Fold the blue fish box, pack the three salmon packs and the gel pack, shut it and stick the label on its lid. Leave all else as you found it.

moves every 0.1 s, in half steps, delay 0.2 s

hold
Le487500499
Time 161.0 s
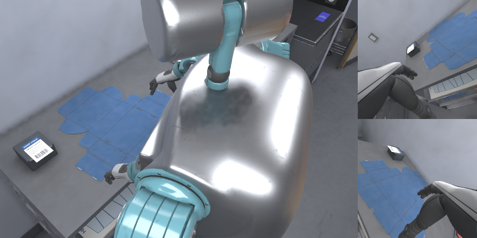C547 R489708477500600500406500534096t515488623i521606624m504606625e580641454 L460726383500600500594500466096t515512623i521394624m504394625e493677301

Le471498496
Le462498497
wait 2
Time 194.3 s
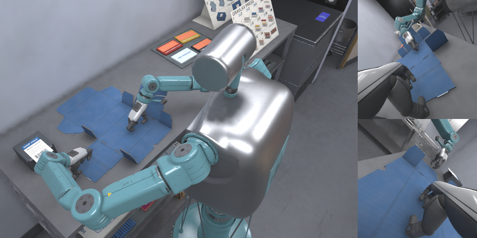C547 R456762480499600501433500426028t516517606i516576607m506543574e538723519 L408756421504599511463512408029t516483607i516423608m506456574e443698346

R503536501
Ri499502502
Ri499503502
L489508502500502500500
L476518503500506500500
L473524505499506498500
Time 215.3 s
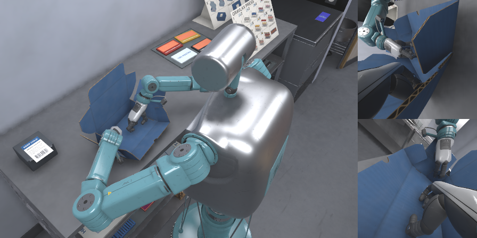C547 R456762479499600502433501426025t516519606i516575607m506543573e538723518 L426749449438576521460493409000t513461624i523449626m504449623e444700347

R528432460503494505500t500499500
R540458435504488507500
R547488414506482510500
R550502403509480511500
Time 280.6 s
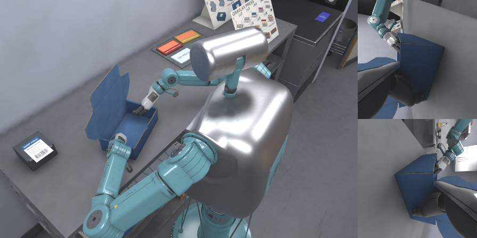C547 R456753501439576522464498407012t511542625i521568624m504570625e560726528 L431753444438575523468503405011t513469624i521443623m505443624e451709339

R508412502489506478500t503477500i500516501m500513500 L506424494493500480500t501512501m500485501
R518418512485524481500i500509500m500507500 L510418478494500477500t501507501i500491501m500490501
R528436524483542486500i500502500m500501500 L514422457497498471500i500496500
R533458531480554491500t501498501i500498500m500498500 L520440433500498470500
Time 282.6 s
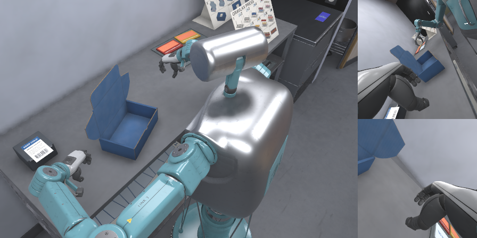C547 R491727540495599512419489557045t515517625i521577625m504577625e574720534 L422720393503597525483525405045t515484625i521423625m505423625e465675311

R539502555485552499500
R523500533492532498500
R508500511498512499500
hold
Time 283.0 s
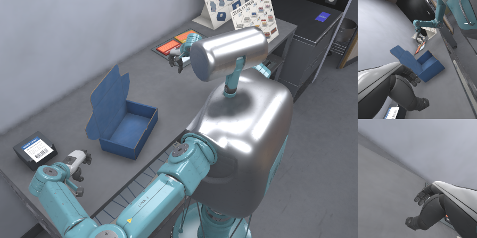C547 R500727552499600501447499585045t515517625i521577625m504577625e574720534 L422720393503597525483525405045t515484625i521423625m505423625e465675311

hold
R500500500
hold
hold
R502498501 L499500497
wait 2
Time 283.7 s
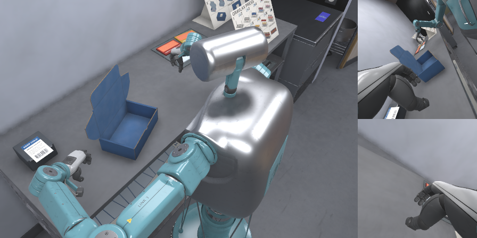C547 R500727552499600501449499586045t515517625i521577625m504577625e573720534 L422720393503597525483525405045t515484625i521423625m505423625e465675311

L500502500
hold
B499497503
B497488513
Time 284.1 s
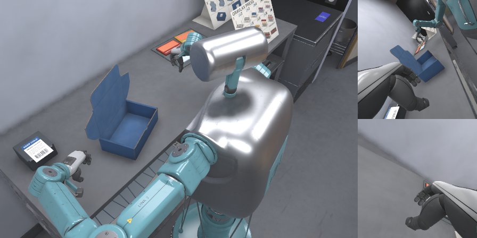C547 R500727552499600501449499586045t515517625i521577625m504577625e574720534 L422720393503597525483525405045t515484625i521423625m505423625e465675310

B495475528
B493463541
B491453551
B490445559
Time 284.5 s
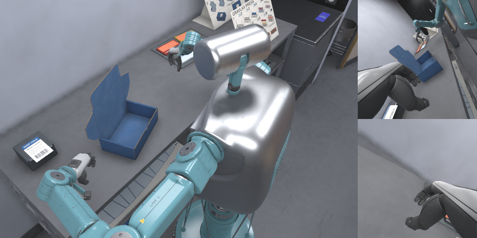C547 R497727554499600501444499583045t515517625i521577625m504577625e572720539 L428720390501597525489525404045t515484625i521423625m505423625e473675311

B490441564
B490441565
B491443562
B491448557
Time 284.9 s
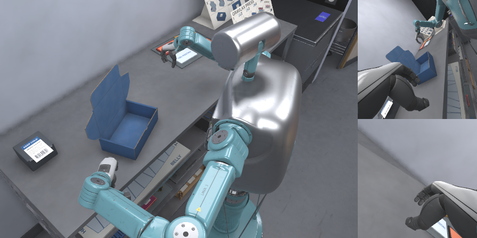C547 R489727561499600501429499571045t515517625i521577625m504577625e565720558 L451720387496597525507525403045t515484625i521423625m505423625e508675316

B492456549
B494467537
B496479524
B498491510
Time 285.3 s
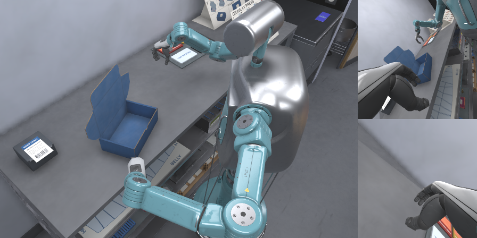C547 R480727565499600500419499559045t515517625i521577625m504577625e554720576 L470720387493597524521525406045t515484625i521423625m505423625e542675328

hold
hold
hold
hold
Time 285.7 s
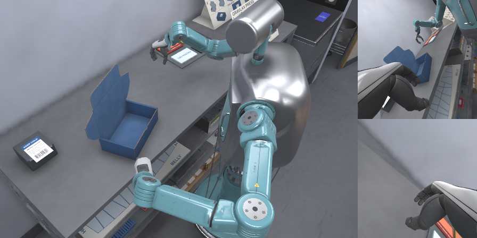C547 R477727565499600501417499555045t515517625i521577625m504577625e551720580 L475720387492597524526525407045t515484625i521423625m505423625e549675332

hold
hold
R505504531500504500500t500497500i500503500m500503500
R510508565500506500500t500492500i500508500m500508500
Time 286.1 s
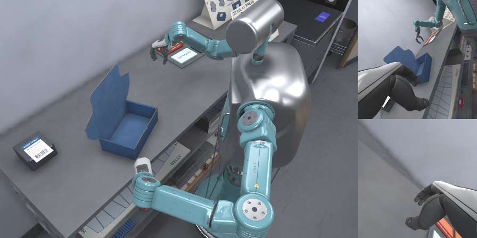C547 R477727565499600500417499555045t515517625i521577625m504577625e551720580 L475720387492597524525525407045t515484625i521423625m505423625e549675332

R512512588500508500500t500486500i500513500m500513500
R513512595500510500500t500483500i500517500m500517500
R513510599500510500500t500484500i500518500m500518500
R515508601500508500500t500486499i500514499m500515500
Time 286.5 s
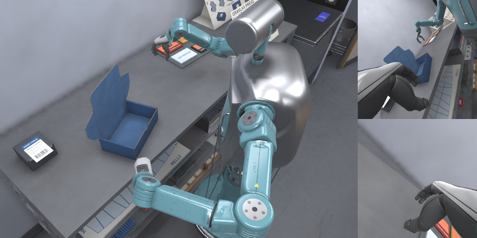C547 R479728577499600500419499559059t515510625i521584625m504584625e558719584 L475720388492597524525525407045t515484625i521423625m505423625e549675332

R515506601501508502500t500491499
R515504601503506500500
R515502601502506499500
R515502601500506500500
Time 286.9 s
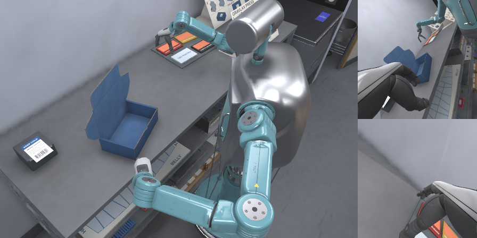C547 R483730601499600500423499564096t515491624i521601626m504604625e566715588 L475720388492597524525525407045t515484625i521423625m505423625e549675332

R513508599501506502500
R513516599503508500500
R514530594
R513542585500504500500
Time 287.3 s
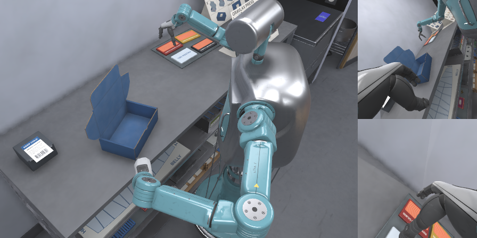C547 R486732623499600500426499568096t515490624i521600626m504604625e570711591 L475720387492597524525525407045t515484625i521423625m505423625e549675332

R510548567
R507544550
R502528526
R500510507
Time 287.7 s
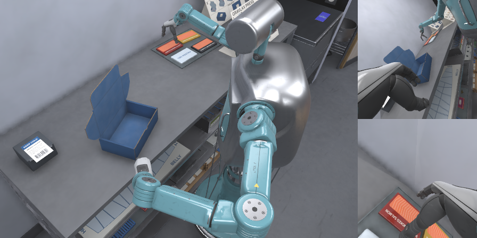C547 R488740640500600500428500569096t515490624i521600626m504604625e569710592 L475720388492597524525525407045t515484625i521423625m505423625e549675332

hold
hold
hold
hold
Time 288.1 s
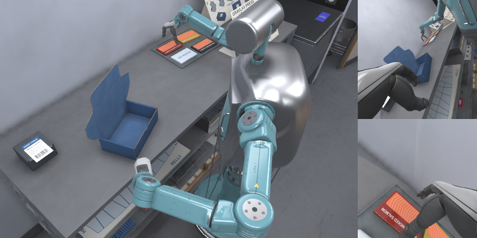C547 R489743642499600500428499569096t515490624i521600626m504604625e568710591 L475720387492597524525525407045t515484625i521423625m505423625e549675332

R499502498
hold
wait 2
R500526500
R500552500
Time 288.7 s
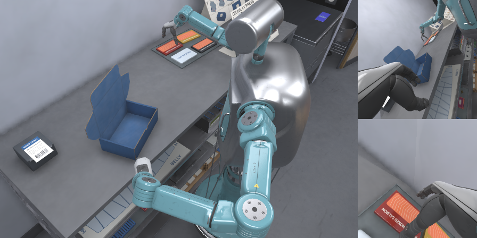C547 R488743642499600500428499569096t515490624i521600626m504604625e568711591 L475720387492597524525525407045t515484625i521423625m505423625e549675332

R501556502
R501544502
R500534500
R500526500
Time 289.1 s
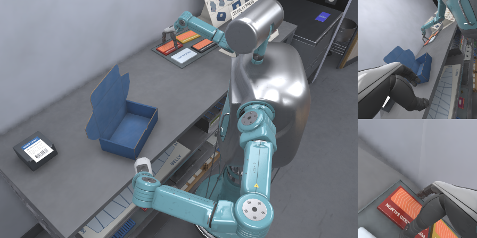C547 R488752642500600500428499569096t515490624i521600626m504604625e568714590 L475720388492597524525525407045t515484625i521423625m505423625e549675332

R500516500i500504499
Ri500504499
Ri500504499
Ri500502499
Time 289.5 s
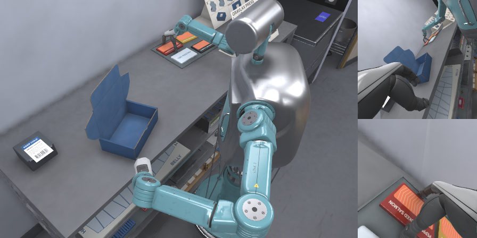C547 R488757642499600501428499569096t515490624i521602625m504604625e568716588 L475720387492597524525525407045t515484625i521423625m505423625e549675332

Rt500505501i500497501m500497500
Rt500510501i500491501m500491500
Rt500513500i500486501m500488500
Rt500511500i500492501m500487501
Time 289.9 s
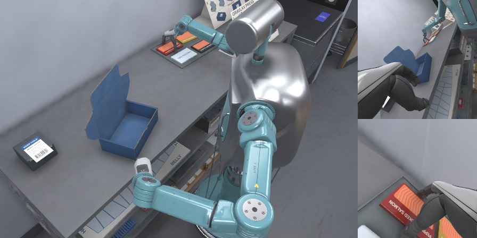C547 R488757642499600501428499569096t515492624i521603625m504604625e568716588 L475720387492597524525525407045t515484625i521423625m505423625e549675332

Rt500502500i500501500m500499500
Rt500507502i500496502m500499501
Rt500513502i500490502m500497500
Rt500517502i500489502m500495501
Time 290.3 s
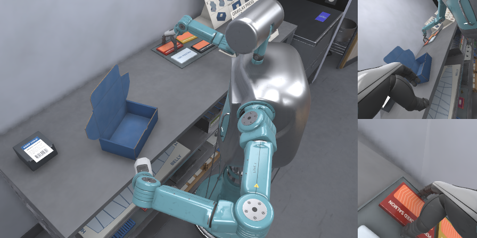C547 R488757642499600501428499569087t515497624i521599625m504599625e568716588 L475720387492597524525525407045t515484625i521423625m505423625e549675332

Ri500489501m500494500
hold
Rt501516501
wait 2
R500494500
R500484500
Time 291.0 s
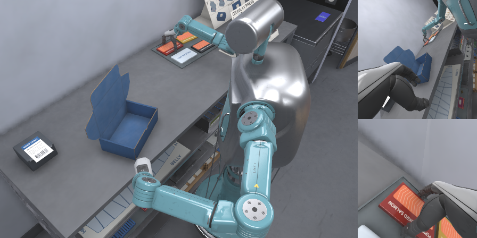C547 R488757642499600501428499569086t515498625i521598626m504599625e568716588 L475720387492597524525525407045t515484625i521423625m505423625e549675332

R500470500
R500458500
R498446501
R498442501
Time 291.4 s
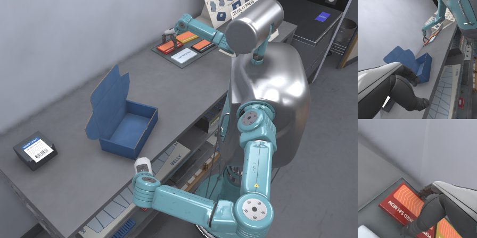C547 R489754642500600500428499569085t515498625i521598626m504598625e569715589 L475720388492597524525525407045t515484625i521423625m505423625e549675332

R500460500
hold
hold
hold
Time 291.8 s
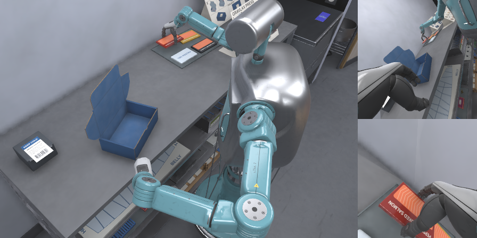C547 R489744642499600501428499569085t515498625i521598626m504598625e568711591 L475720387492597524525525407045t515484625i521423625m505423625e549675332

R496462478
R492428452
R490432425500498500500
R487458408500496500500
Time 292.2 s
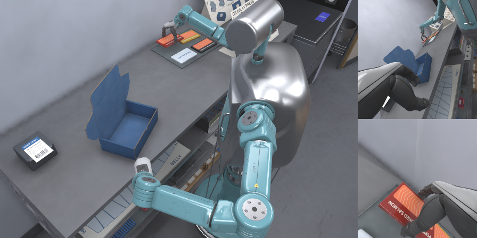C547 R488741641499600500428499569085t515498625i521598626m504598625e569710591 L475720388492597524525525407045t515484625i521423625m505423625e549675332

R485482399500494500500
R484494393500492500500
R484500390499492498500
R484500390497494500500
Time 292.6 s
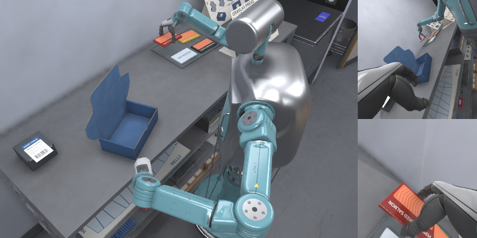C547 R485730622499600501426498568085t515498625i521598626m504598625e569711591 L475720388492597524525525407045t515484625i521423625m505423625e549675332

R484500390498494501500
R485500392500492500500
R484500393499490498500
R484498393497490500500
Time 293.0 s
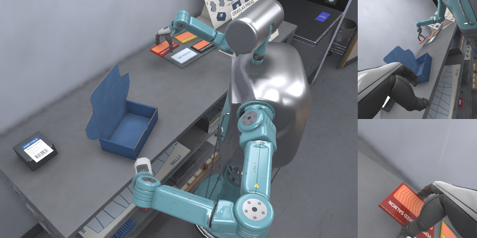C547 R482730598499600501423498564085t515498625i521598626m504598625e566716588 L475720388492597524525525407045t515484625i521423625m505423625e549675332

R484498393498490501500
R485500392500488500500i499489502
R485500392499486498500
R482500391499488498500
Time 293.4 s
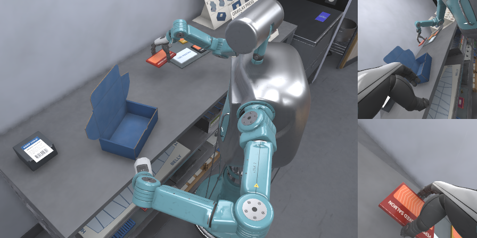C547 R479730575499600501419499558085t515498625i521598626m504598625e558720583 L475720388492597524525525407045t515484625i521423625m505423625e549675332

R482500391500488500500
R485498392498488501500
R485500392497488500500e446508450
R482500391499488498500e442494455
